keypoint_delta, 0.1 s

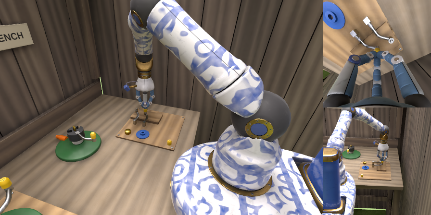R -67 431 723, 0 100 0, -10 0 100, 2, tips 0 -9 147, 6 4 148, -8 5 147. Base. Camera 506, 2 52 85, 100 -3 0

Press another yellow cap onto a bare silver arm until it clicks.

R500505500499500505500500496t500504499i497498499m503498499 B500500500
